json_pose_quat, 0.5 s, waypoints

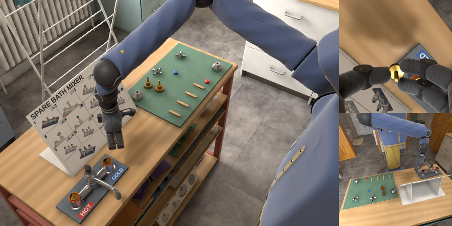R 759 65 116, -1 -1 -100, -61 79 0, 10, tips 0 -18 159, 15 15 160, -15 14 160. Base. Camera 175 694 1192, 33 -58 -74, -88 -48 -1
{"arm": {"position": [0.759, 0.065, 0.116], "rotation": [0.007, 0.324, -0.946, 0.002], "gripper": 0.010, "thumb": [0.000, -0.018, 0.159], "index": [0.015, 0.015, 0.160], "middle": [-0.015, 0.014, 0.160]}, "base": [0.000, 0.000, 0.000]}

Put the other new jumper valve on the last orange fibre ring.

{"arm": {"position": [0.762, 0.137, 0.088], "rotation": [0.003, 0.326, -0.945, -0.001], "gripper": 0.000, "thumb": [0.000, -0.013, 0.156], "index": [0.015, 0.011, 0.159], "middle": [-0.015, 0.010, 0.158]}}
